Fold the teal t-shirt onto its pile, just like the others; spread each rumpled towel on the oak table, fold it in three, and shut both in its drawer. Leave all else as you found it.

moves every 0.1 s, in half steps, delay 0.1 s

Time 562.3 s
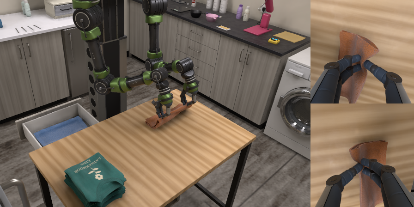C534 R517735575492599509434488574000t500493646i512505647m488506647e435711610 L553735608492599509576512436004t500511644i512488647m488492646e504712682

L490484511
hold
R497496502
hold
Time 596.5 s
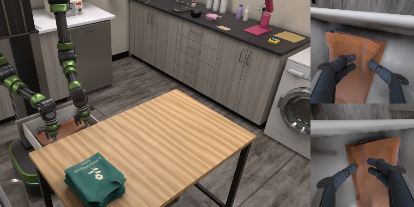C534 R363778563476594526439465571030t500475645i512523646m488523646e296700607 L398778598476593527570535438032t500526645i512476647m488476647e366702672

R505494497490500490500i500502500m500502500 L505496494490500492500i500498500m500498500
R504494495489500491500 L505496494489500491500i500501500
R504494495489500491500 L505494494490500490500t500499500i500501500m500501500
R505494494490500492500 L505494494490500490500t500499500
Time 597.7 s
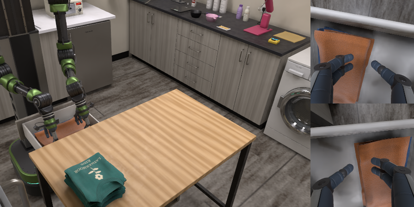C534 R365773561491599510435486575038t500472645i512527646m488527646e287703613 L401773595491599511573514434039t500528645i512473647m488473646e362704679

R493458505492500491500 L499458506490500492500
R490452510492500491500 L495452511492500491500
R485448513491500494500 L492446513492500491500
R483442517491500494500 L489440515493500493500
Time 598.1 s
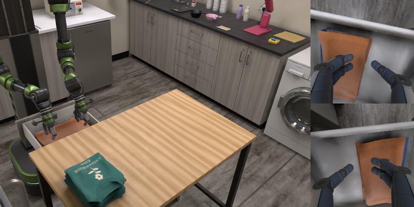C534 R365766561496600505435493575038t500472645i512527646m488527646e282704616 L401767595495600505574507433039t500528645i512473647m488473646e360704684

R479440519493500493500 L488438518493500493500
R481444518493500493500 L488444518494500495500
R481454515 L490454517494500495500
R488470511 L494470512
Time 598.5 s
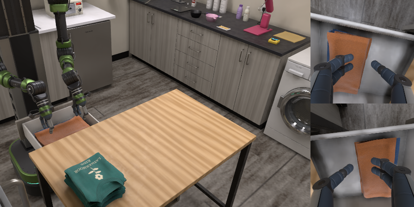C534 R362757564499600501435499576038t500472645i512527646m488527646e277705620 L399758598499600501574502433039t500528645i512473647m488473646e358705689

hold
hold
hold
R498498501
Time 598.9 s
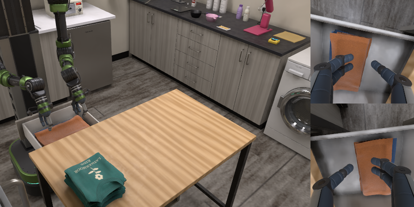C534 R361755565500600500435500576038t500472645i512527646m488527646e275705621 L399755599500600500574500433039t500528645i512473647m488473646e357705692

hold
R497498502t500504500i500496500m500496500 L498496501
R494496509499500498500t500511500i500489500m500488500 L499494503
R489494515t500511500i500489500 L499492506
R482492527499498498500t500512500i500489500m500488500 L500488510
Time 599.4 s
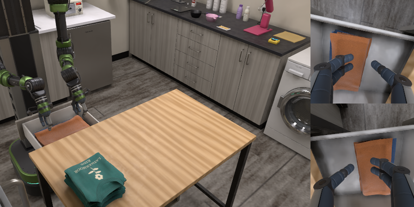C534 R361755565500600500435500576032t500475645i512524646m488524647e274705621 L399755599500600500574500433039t500528645i512473647m488473646e357705692

R475490534499498498500t500503499i500498499m500498499 L500484514
R470488545496496498500t500512495i500490497m500490497 L503480518499498498500
R463486552496496498500t500503500i500496500m500496500 L502476520
R459484560496496498500i500498501m500497501 L503472522
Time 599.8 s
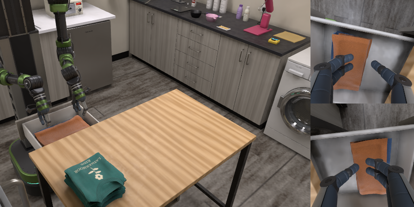C534 R357753570501600499434501575012t500485644i512515645m488514646e269705624 L399753600500600500574500433039t500528645i512473647m488473646e357705693

R457484564498496497500t500496502i500502501m500502501 L502472523499498498500
R455484568498494497500t500510496i500492497m500491497 L502470523
R454484571498494497500t500500501i500499500m500500501 L503470525498498497500
R452486572496494498500t500506498i500495499m500495499 L504470527
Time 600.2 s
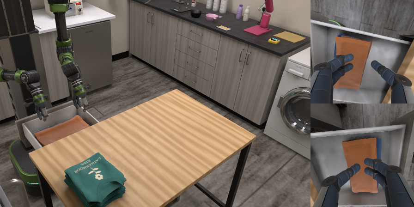C534 R351751579503600497432504573006t500488644i512512646m488511646e259704629 L400748604501600499575499434039t500528645i512473647m488473646e356705696

R454486573498494497500t500510495i500492497m500492496 L502470528
R453488576498494497500t500497502i500502502m500503501 L502470528497498499500
R454490578498494497500t500494503i500504502 L502470528
R454494581496494498500 L503472529499498498500
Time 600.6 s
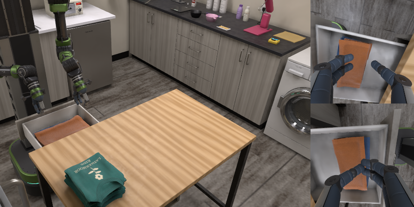C534 R344749591504600496430506571000t500496642i512506644m488505644e247701631 L400744608502600498575497434039t500528645i512473647m488473646e354705699

R454496581496494498500m500503501 L505472528498498497500
R455498582498494497500 L503472529
R455500582498492497500 L504474531
R456506581498492497500 L504474531499498498500
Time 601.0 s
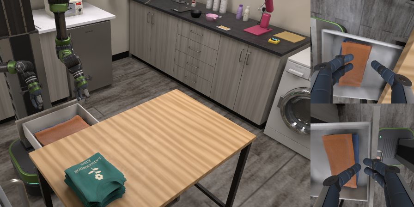C534 R337748603506600493428509568005t500488645i512511646m488511647e235697626 L401739612503600497576496435039t500528645i512473647m488473646e353704702

R460510579498492497500 L506474533497498499500
R463514577498492497500 L504476534496498498500
R464520574498492497500 L505476535
R466526567498492497500 L505478535498496497500
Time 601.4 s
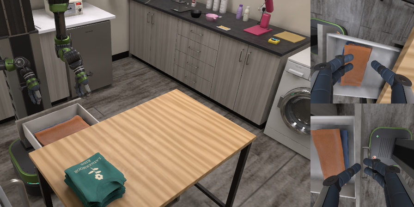C534 R330749616508599492425511565005t500488645i512511646m488511647e228694614 L402735617504600495577494436039t500528645i512473647m488473646e351704706

R468532563498494497500 L506478537
R473538555497494495500 L506478537498496497500
R478544549 L507478539
R482550541497496495500 L506478537496498498500
